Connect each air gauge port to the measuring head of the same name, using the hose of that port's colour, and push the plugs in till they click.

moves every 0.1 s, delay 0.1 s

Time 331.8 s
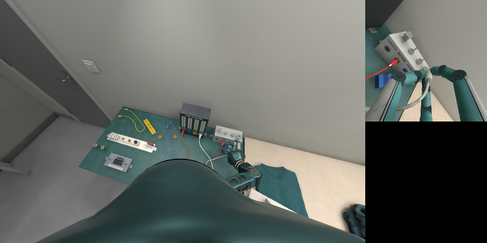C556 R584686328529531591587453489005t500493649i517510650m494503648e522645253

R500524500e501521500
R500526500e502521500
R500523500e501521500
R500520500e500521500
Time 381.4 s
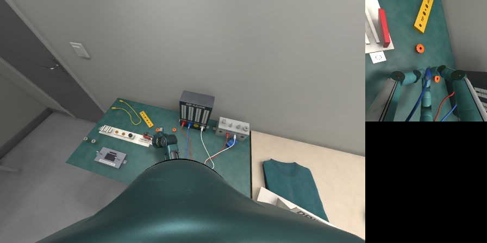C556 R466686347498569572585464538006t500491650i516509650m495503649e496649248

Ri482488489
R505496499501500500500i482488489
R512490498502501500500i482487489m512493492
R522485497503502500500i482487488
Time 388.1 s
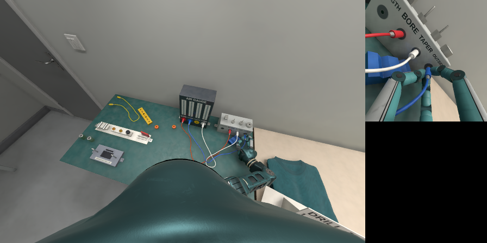C556 R599677333525512596591463482004t500492650i516509651m497502648e544634258

R501501505501501499500t500525482
R502501507
R502501508500500500500
R502500508
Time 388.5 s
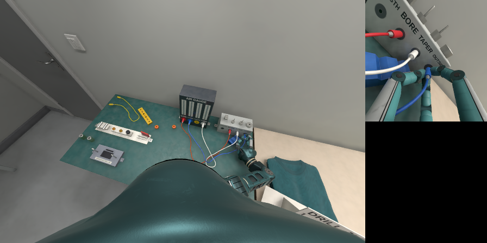C556 R599677334525510596591463480003t500492650i516509650m497502648e546633259

R503500509
R503500510
hold
R502500509
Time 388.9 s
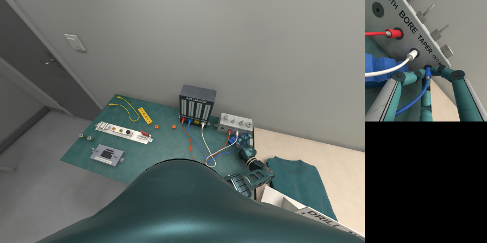C556 R600678336525510596591463480003t500492650i515509650m497502647e548631261

hold
hold
R501500505i467481474m527484475
R501500503t500516489i474485482m519489484
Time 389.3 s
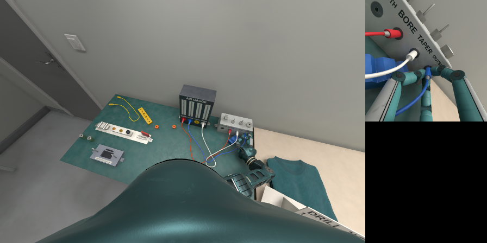C556 R600678336525511596591464480003t500492650i515509650m497502648e548631261

R500500502t500499498i490495495m499500498
R499500501t500487502i503502501m485509504
R499499500t500485503i505503502m482510505
R498498499499500500500t500485503i507504503m483510505
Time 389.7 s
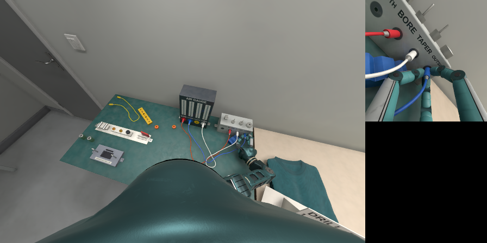C556 R600677335525510596591463480014t500485650i516509650m490506649e547632260

R497493495494499501500t500489502i504502502m493504502
R496487491489499503500i503502501
R496484490485499504500t500501500i501500500
R496485490483499504500t500504500
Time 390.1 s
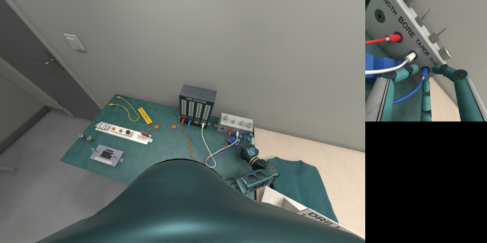C556 R599674332523522595592464486035t500471653i521512653m479512652e542635258

R497486490483499505500t500504500i499500500
R497487490483499505500
R497485489483499505500t500501500
R496485490484499504500
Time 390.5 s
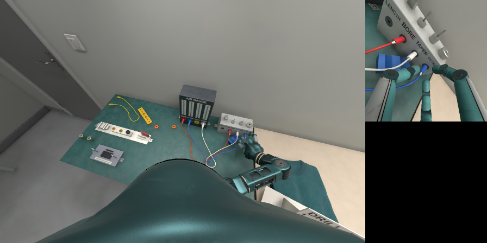C556 R597668328519547586595469496031t500476653i521512653m479512652e539637258

R497491494490499502500
R499497498
hold
hold
hold
